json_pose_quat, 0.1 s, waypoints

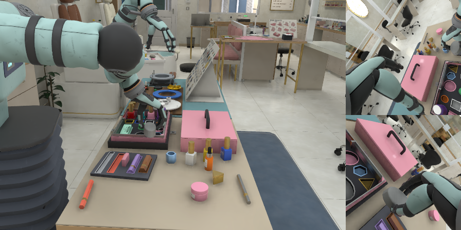R 451 -16 104, -6 3 -100, 99 -9 -7, 32, tips 13 16 105, 18 61 106, 3 61 105. L 516 205 309, 0 0 -100, -71 70 0, 81, tips 13 10 103, 18 -89 104, 3 -90 105. Base. Camera 331 -881 466, 20 91 -35, 98 -21 2
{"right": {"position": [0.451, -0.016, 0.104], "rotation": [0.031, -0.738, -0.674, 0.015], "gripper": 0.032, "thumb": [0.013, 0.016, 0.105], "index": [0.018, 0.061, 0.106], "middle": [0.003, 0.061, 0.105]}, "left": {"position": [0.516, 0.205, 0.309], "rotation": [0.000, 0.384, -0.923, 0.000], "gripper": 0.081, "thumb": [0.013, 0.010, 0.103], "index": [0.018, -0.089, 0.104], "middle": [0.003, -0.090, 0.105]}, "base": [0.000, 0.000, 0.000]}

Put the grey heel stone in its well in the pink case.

{"right": {"position": [0.435, 0.079, 0.096], "rotation": [0.049, -0.788, -0.613, 0.017], "gripper": 0.017, "thumb": [0.013, 0.028, 0.103], "index": [0.018, 0.053, 0.104], "middle": [0.004, 0.057, 0.104]}, "left": {"position": [0.516, 0.206, 0.309], "rotation": [-0.001, 0.384, -0.923, 0.001]}, "base": [0.000, -0.001, 0.000]}
